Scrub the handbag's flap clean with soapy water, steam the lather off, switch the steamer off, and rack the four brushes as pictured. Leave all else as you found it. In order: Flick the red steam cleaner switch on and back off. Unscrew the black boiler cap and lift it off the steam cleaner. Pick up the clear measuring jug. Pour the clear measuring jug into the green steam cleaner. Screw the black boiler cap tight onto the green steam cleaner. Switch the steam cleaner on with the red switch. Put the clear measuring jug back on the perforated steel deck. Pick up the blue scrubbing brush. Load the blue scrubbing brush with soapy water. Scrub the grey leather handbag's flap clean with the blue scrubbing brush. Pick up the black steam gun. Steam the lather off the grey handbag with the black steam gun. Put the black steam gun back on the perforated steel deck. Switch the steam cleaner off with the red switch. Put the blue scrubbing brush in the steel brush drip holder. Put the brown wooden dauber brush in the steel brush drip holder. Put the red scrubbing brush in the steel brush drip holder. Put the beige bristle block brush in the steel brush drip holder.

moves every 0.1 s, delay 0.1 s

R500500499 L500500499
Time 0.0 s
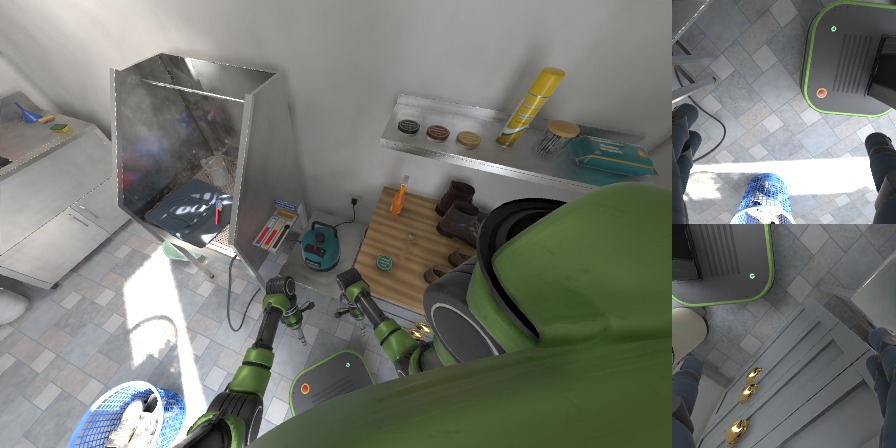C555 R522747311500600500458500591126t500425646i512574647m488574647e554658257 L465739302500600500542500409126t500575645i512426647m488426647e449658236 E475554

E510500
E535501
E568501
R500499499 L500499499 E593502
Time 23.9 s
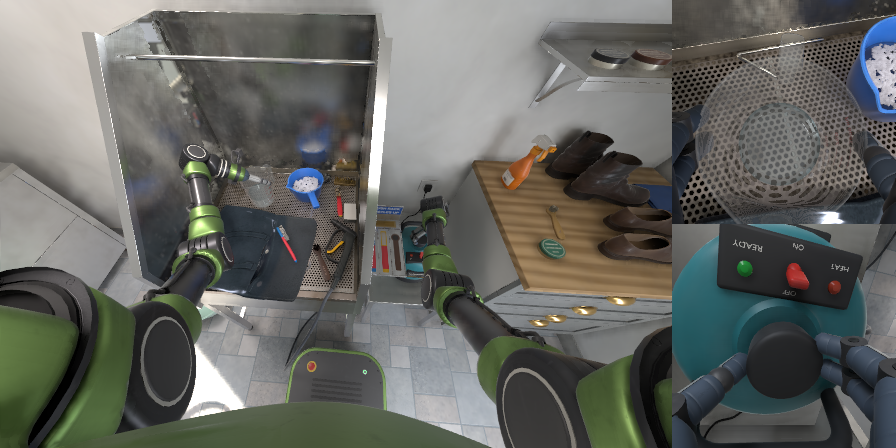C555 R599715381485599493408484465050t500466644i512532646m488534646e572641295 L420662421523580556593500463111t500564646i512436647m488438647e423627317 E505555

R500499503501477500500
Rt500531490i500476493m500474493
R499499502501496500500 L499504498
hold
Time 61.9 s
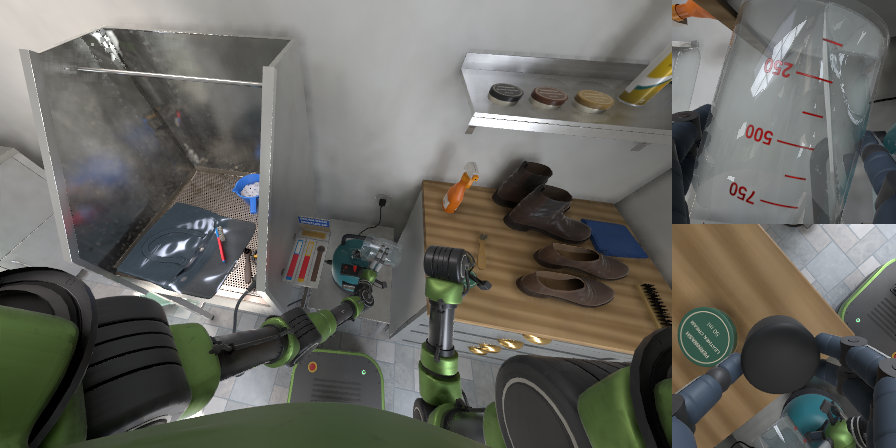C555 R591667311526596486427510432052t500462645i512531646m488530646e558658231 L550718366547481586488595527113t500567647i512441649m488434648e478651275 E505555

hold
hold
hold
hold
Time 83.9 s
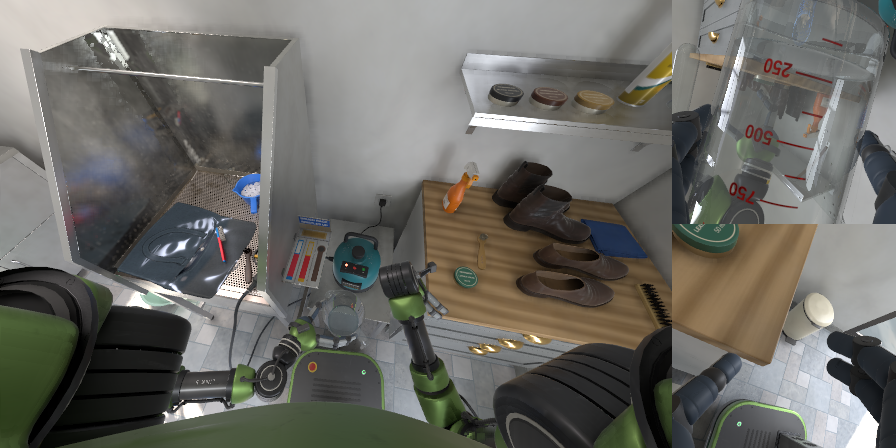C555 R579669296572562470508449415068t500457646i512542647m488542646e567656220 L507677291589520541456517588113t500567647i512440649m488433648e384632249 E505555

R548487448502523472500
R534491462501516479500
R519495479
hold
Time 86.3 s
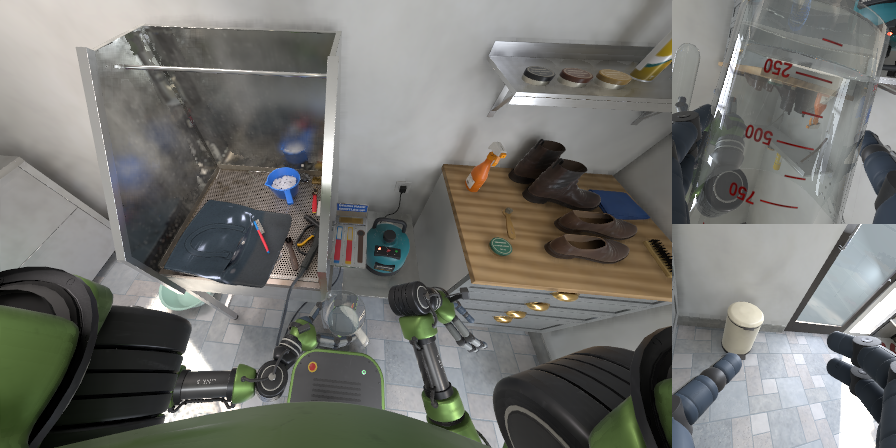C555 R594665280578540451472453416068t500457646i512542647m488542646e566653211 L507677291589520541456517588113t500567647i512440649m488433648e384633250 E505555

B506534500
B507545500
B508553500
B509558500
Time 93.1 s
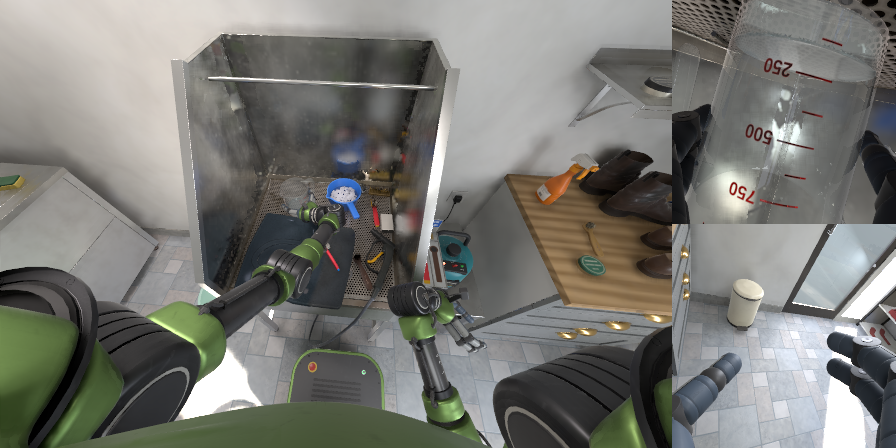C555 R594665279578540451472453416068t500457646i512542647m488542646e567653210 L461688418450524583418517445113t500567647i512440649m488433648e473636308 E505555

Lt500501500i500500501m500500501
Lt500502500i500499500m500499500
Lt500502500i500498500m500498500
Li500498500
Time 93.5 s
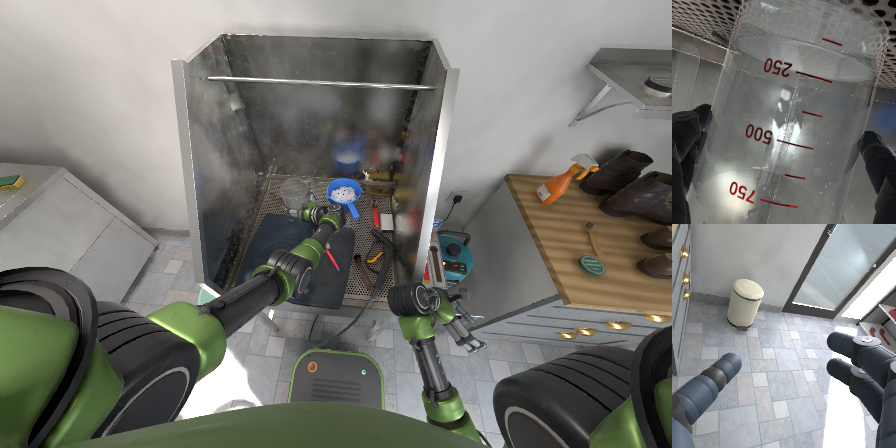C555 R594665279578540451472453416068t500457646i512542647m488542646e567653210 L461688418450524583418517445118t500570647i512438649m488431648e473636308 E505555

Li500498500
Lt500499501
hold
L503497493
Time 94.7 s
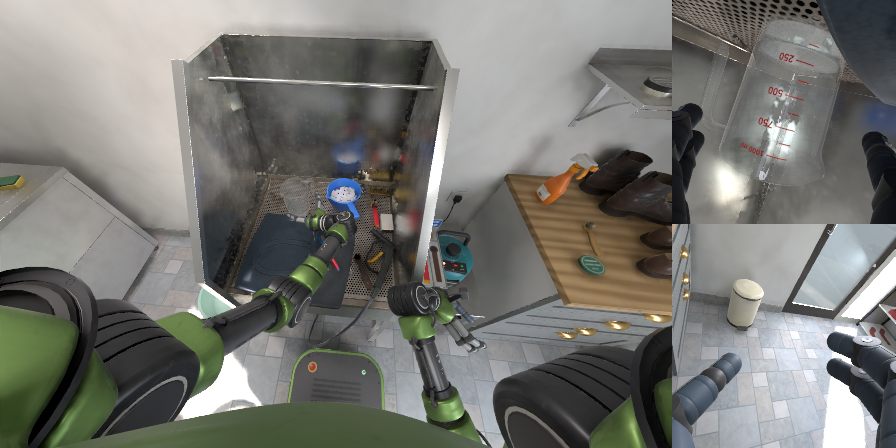C555 R594665280578540451472453416068t500457646i512542647m488542646e567653211 L472683403448527581423526442126t500574646i512428647m488427647e474644295 E505555

L519490510509479469500t500501500
L516490511509479467500m500499500
L513489511509478466500
L508489511508479466500
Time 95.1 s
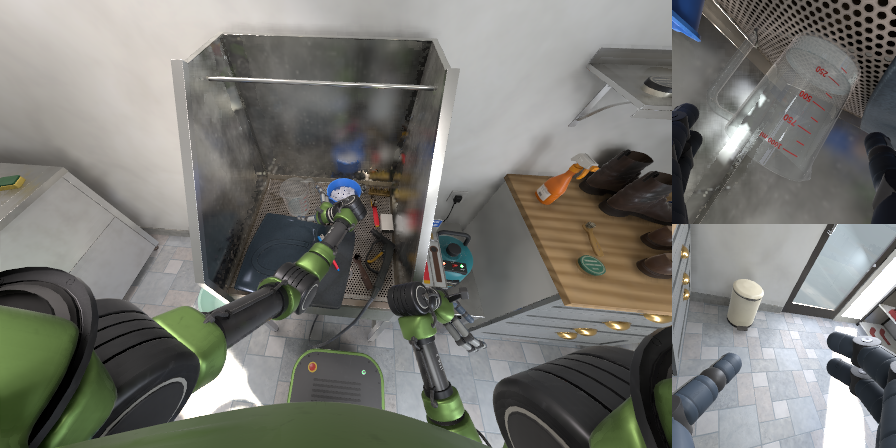C555 R594665279578540451472453416068t500457646i512542647m488542646e567653210 L478680406441540570457558431126t500575646i512426647m488426647e477638303 E505555

L504489511508480465500
L500489510507481465500
L496488509506482464500
L493487507505483463500
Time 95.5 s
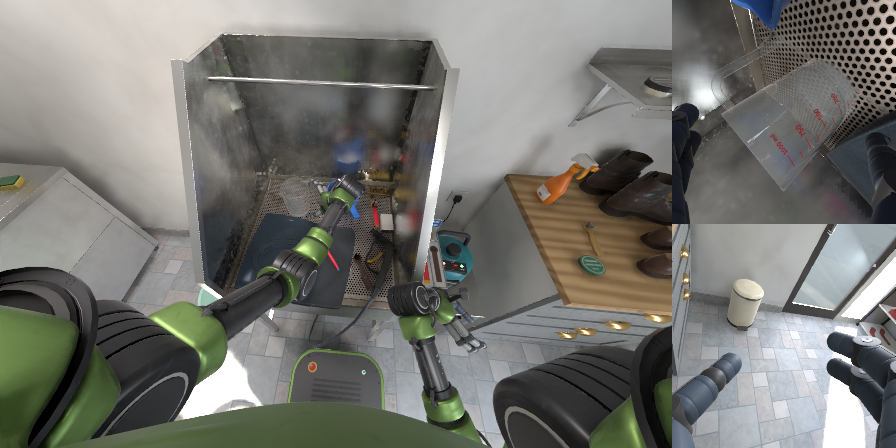C555 R594665279578540451472453416068t500457646i512542647m488542646e567653210 L479677409446558561500573431126t500575646i512426647m488426647e474635308 E505555

L490486506505484462500
L487484505504486462500
L484482505503487461500
L482481504502489461500
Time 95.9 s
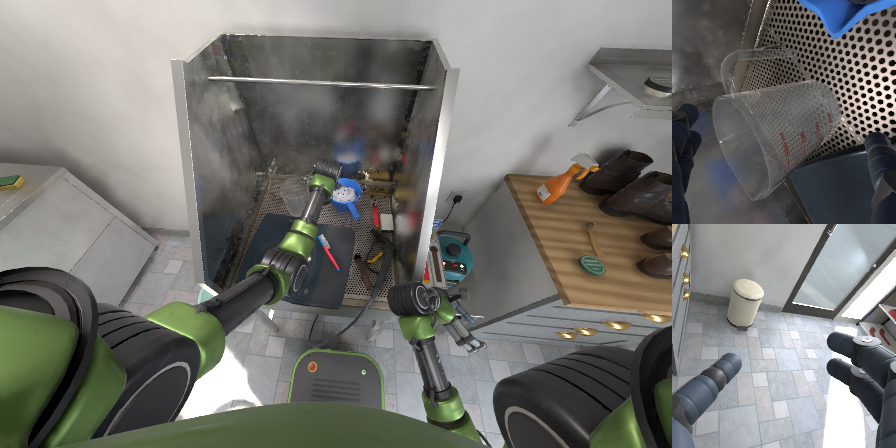C555 R594665279578540451472453416068t500457646i512542647m488542646e567653210 L476673411465575556543566439126t500575646i512426647m488426647e465637310 E505555

L479480505501491460500
L477480506499493460500
L474480508497495459500
L469484508493498461500
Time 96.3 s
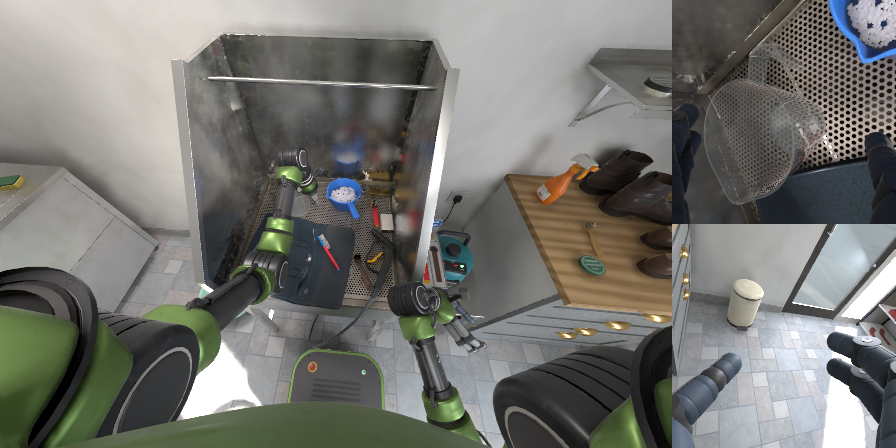C555 R594665279578540451472453416068t500457646i512542647m488542646e567653210 L470667414496585553574538444126t500575646i512426647m488426647e453637311 E505555

L462491507487502463500
L465496505486504471500
L476498502491504482500
hold
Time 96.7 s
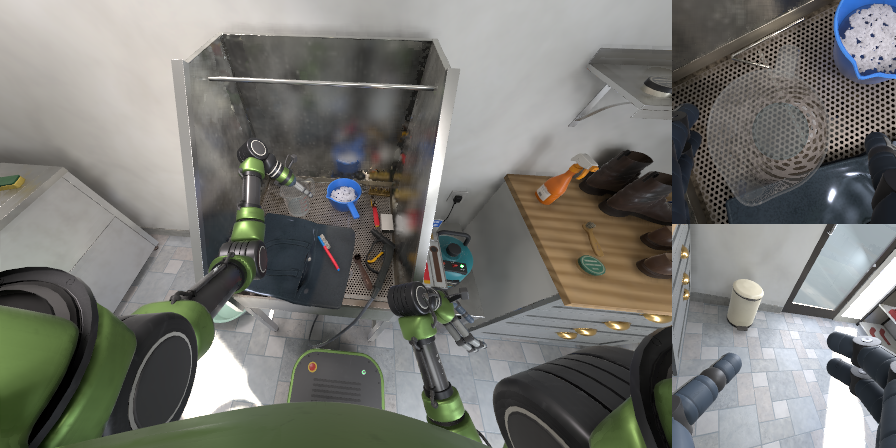C555 R594665279578540451472453416068t500457646i512542647m488542646e568653210 L460665416526587542580505440126t500575646i512426647m488426647e441630319 E505555

L498499498499501497500
hold
hold
hold
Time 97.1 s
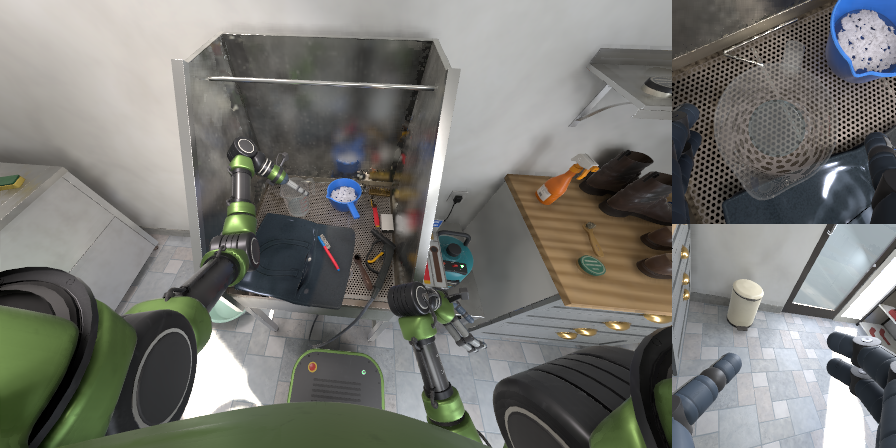C555 R594665279578540452472453416068t500457646i512542647m488542646e568653210 L459665415531586540579500439126t500575646i512426647m488426647e439629319 E505555

hold
hold
L500504502500501500500
L500509506500503500500
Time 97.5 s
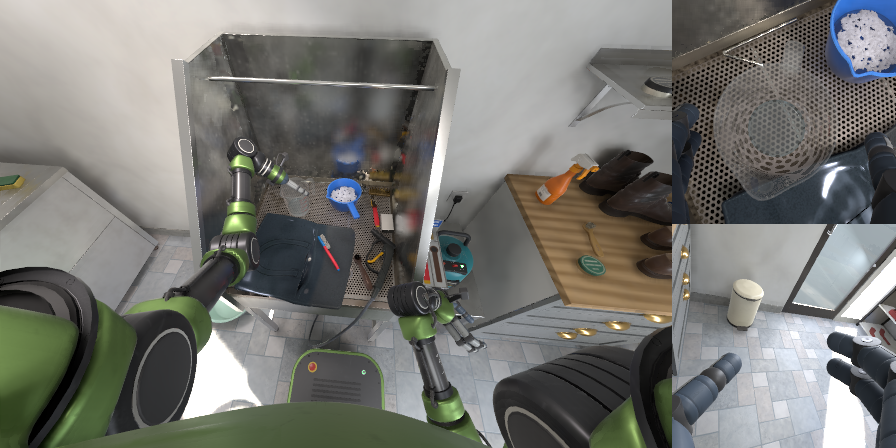C555 R594665279578540451472453416068t500457646i512542647m488542646e568653210 L459665416531586540579500439126t500575646i512426647m488426647e440629319 E505555

L500512507
L500513505
L500512503
L501512502
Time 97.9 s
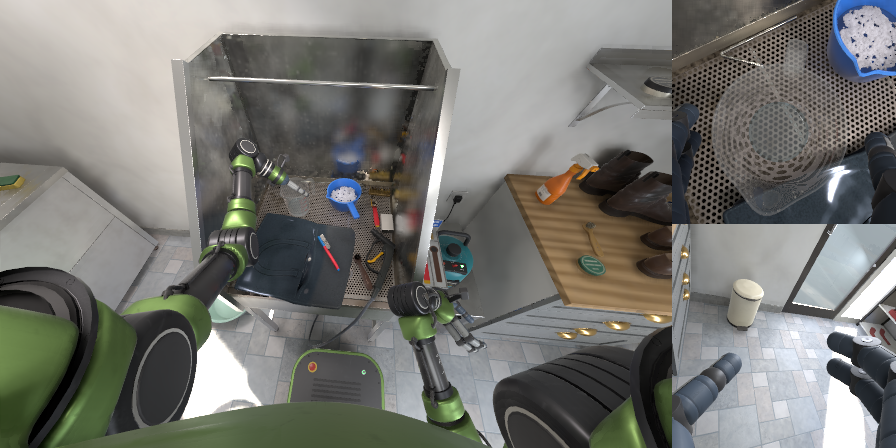C555 R594665279578540451472453416068t500457646i512542647m488542646e568653210 L459669418532586539577500437126t500575646i512426647m488426647e439626322 E505555

L502512501
L502512501
L502512501
L502512501
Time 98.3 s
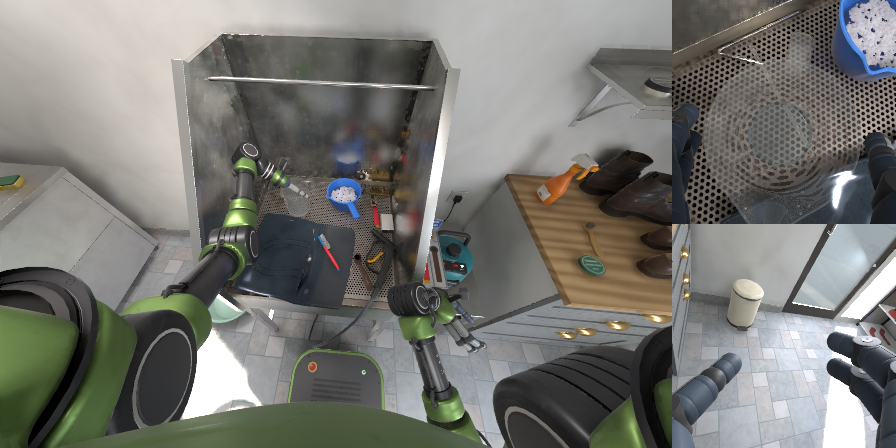C555 R594665279578540451472453416068t500457646i512542647m488542646e568653210 L459673419532586539577500437126t500575646i512426647m488426647e439625323 E505555

L502508500
hold
hold
hold
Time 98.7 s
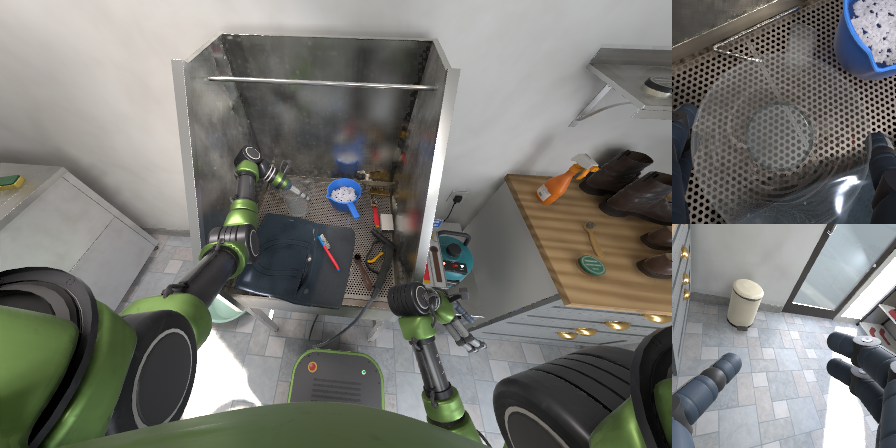C555 R594665279578540451472453416068t500457646i512542647m488542646e568653210 L460676419532586539577500437126t500575646i512426647m488426647e440625323 E505555

hold
Lt500495500i500505500m500505500
hold
Lt500501500
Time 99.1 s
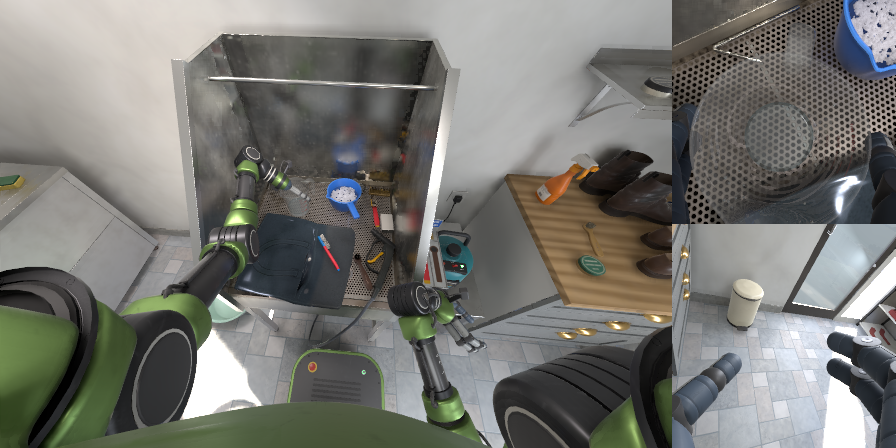C555 R594665279578540451472453416068t500457646i512542647m488542646e568653210 L460676419532586539577500437126t500573646i512429647m488429647e440625323 E505555

Li500504499m500504499
Li500504500m500504500
L500499499i500499500m500504500
Lm500505500
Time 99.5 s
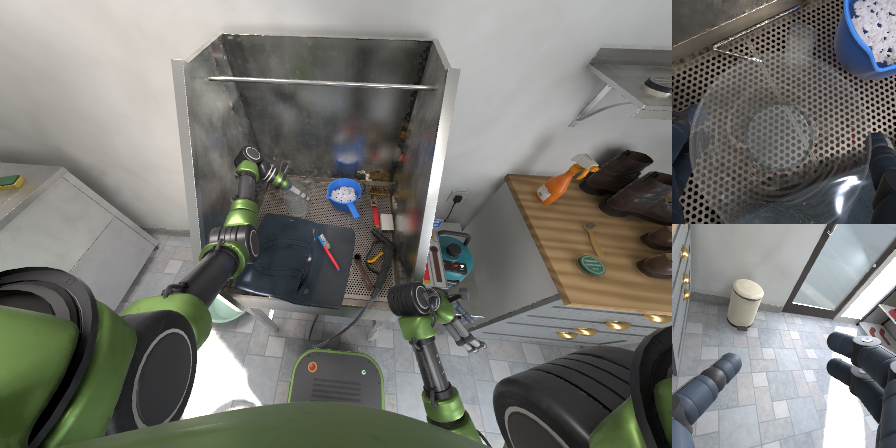C555 R594665279578540451472453416068t500457646i512542647m488542646e568653210 L460676419532586539577500437125t500576646i512433646m488434647e440625323 E505555

Lt500499500i500499500
Lt500493502i500507501m500504501
Lt500479506i500517503m500514503
Lt500466506i500526503m500525503
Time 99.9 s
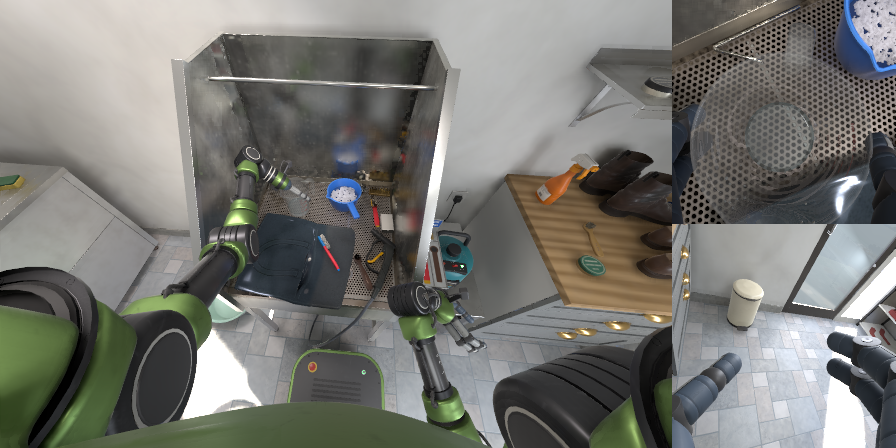C555 R594665279578540451472453416068t500457646i512542647m488542646e568653210 L460676419532586539577500437119t500572647i512435647m488436647e440625323 E505555

Lt500465505i500527503m500529502
L500498499t500467504i500529503m500531502
L500495499t500470504i500531503m500532502
L500493499500498500500
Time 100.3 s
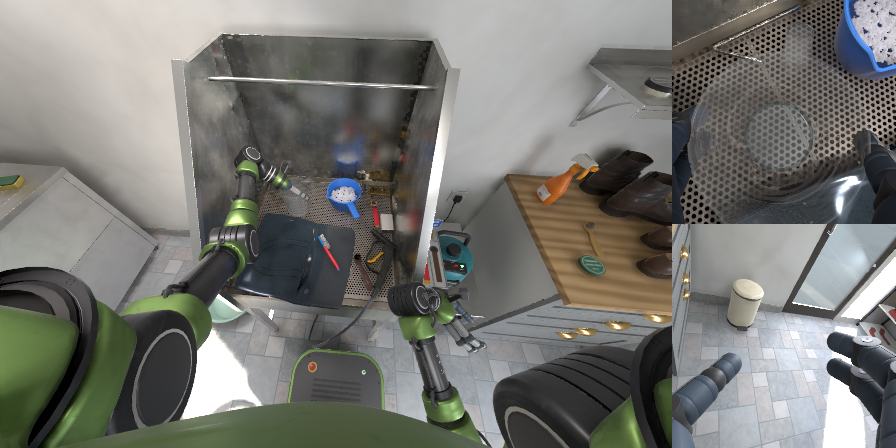C555 R594665279578540451472453416068t500457646i512542647m488542646e568653210 L460676419532587539577500437114t500566648i512435647m488436647e440625323 E505555

L501493499500494500500
L501494498500489500500
L502496498500483500500
L502496498501478500500
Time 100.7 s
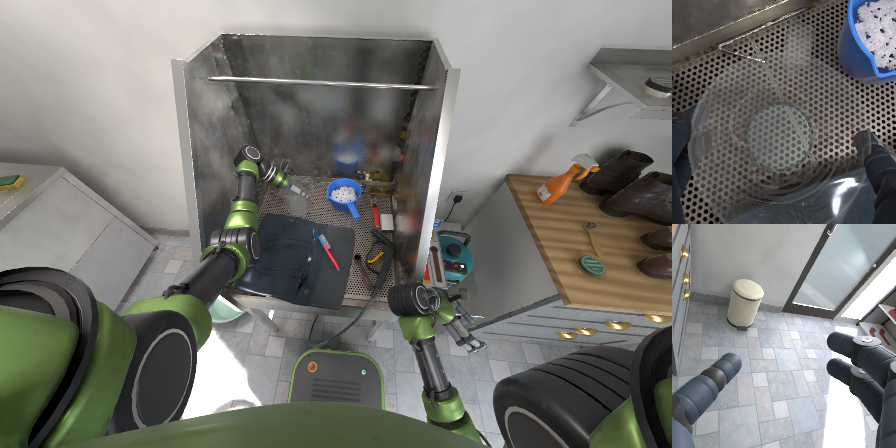C555 R594665279578540451472453416068t500457646i512542647m488542646e568653210 L460675419527587542584500445114t500566648i512435647m488436647e441629319 E505555

L503497498501476500500
L503498498501475500500
L503498498500475500500
L503498498500475500500
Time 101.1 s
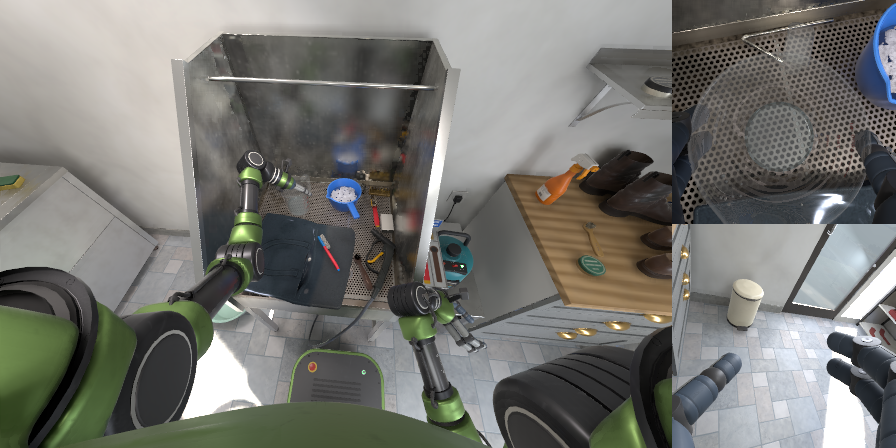C555 R594665279578540451472453416068t500457646i512542647m488542646e568653210 L460675419514587548596500471114t500566648i512435647m488436647e444636312 E505555

L503498498500475500500
L503498499501475500500
L503498499501475500500
L503498499501475500500
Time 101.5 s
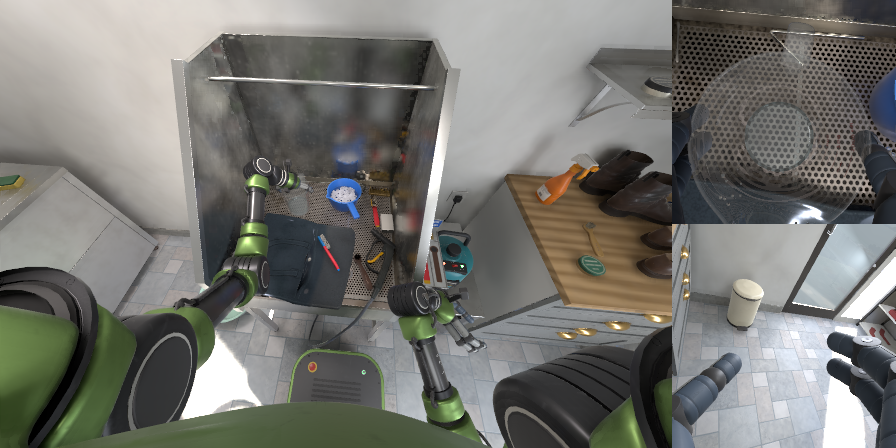C555 R594665279578540451472453416068t500457646i512542647m488542646e568653210 L461675419502587550600500496114t500566648i512435647m488436647e447641306 E505555

L503498499501475499500
L503498499501475499500
L503498499501475500500
L503498500500475500500
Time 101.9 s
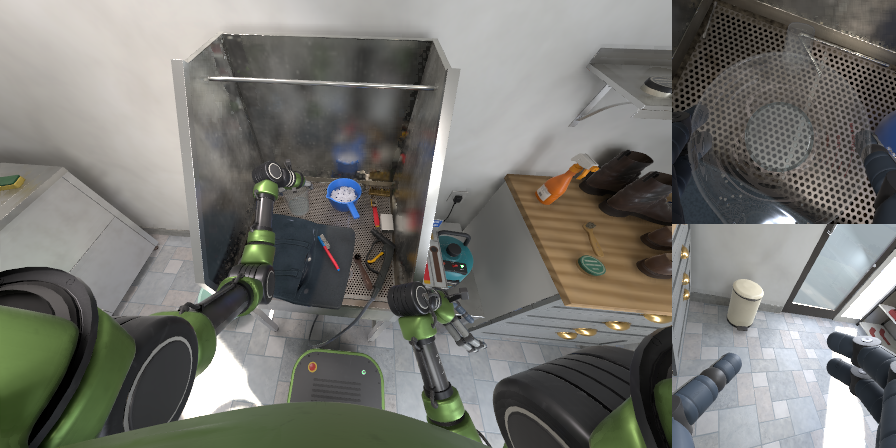C555 R594665279578540451472453416068t500457646i512542647m488542646e568653210 L461675419488587548597500525114t500566648i512435647m488436647e450643303 E505555

L503499500500476500500t500472504i500532503m500533502
L503498500500476500500
L503498500501475500500
L503497500501475500500
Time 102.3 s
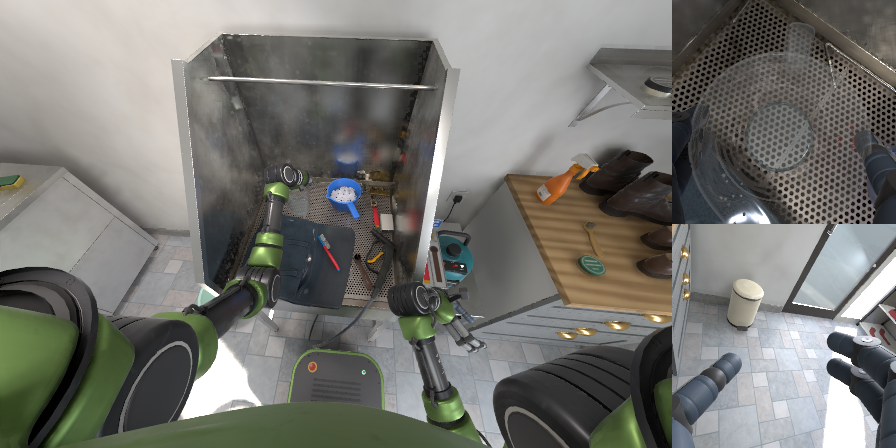C555 R594665279578540451472453416068t500457646i512542647m488542646e568653210 L462675419475587543586500551114t500567647i512435647m488437647e454644302 E505555

L503498500501475500500
L503498501500475500500
L502498501500475500500
L502497501501475500500
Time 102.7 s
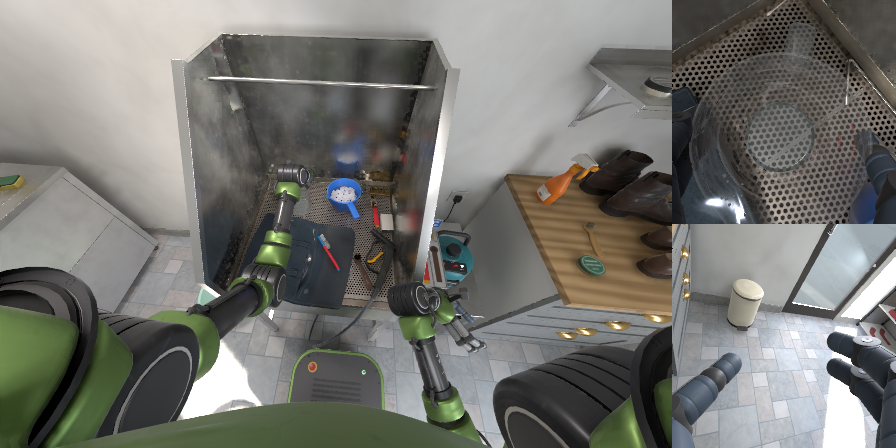C555 R594665279578540451472453416068t500457646i512542647m488542646e568653210 L462675420464587534567500574114t500567647i512435647m488437647e458642305 E505555

L502498500501475501500
L502498500500477501500
L502498500500481500500
L501499500500487500500
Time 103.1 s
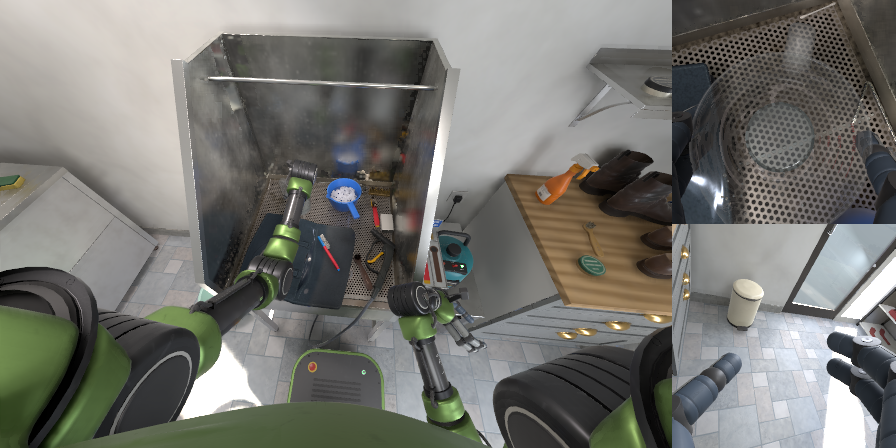C555 R594665279578540451472453416068t500457646i512542647m488542646e568653210 L463675420455587522544500590114t500567647i512435647m488437647e462638309 E505555

L501503499
L500503499
L500502499
hold
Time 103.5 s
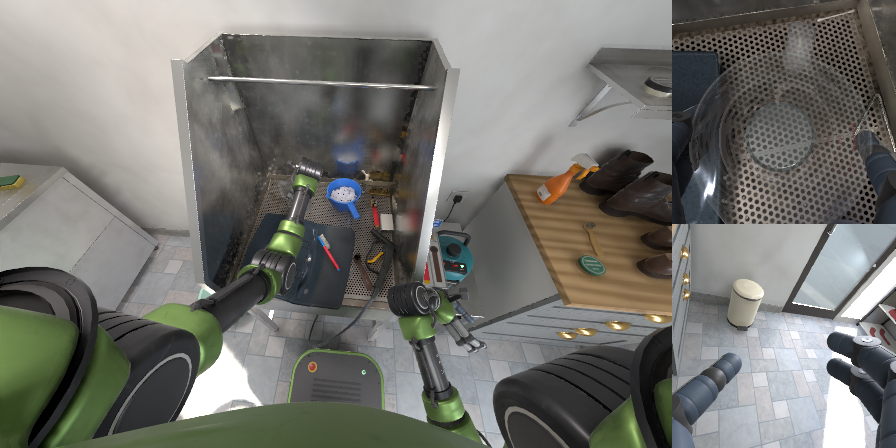C555 R594665279578540451472453416068t500457646i512542647m488542646e568653210 L463676420453587518537500593114t500567647i512435647m488437647e463637310 E505555

hold
hold
L500499499t500479504i500523503m500524502
Lt500493502i500508502m500508502
